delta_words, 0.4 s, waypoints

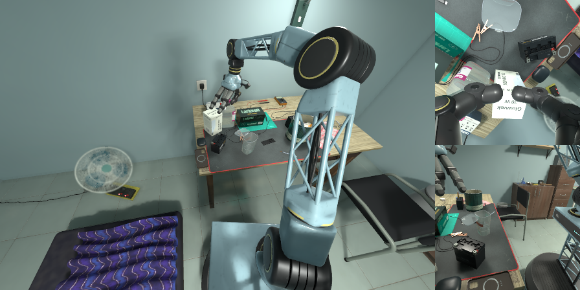R 73 479 754, -7 99 -8, -69 -11 -72, 11, tips 0 -18 158, 30 125 157, 0 16 160, -30 124 157. Base. Head 2 48. Camera 1497, 0 74 67, 100 0 0

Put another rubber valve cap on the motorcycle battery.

R right 105 up 11 away 42 tipaway 1 cw 24 tipright 2 close 1t500500500i500500500m500500500r500500501 B500500500 E500500
